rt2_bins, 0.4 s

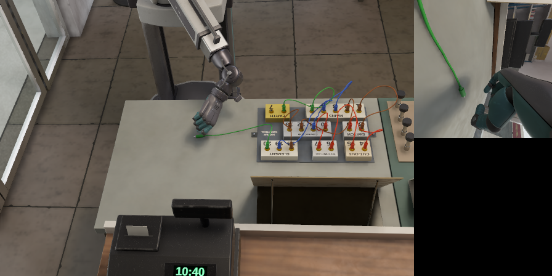R 573 160 52, 8 -76 -64, 99 11 0, 12, tips 17 26 104, 18 70 105, 6 36 87, -9 31 78, -18 32 70. Base. Camera 1809 494 1484, -63 -15 -76, -13 99 -9

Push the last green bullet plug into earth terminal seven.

0 128 127 120 128 128 128 236 128 132 127 128 124 126 128 128 127 128 128 127 128 128 128 128 128 128
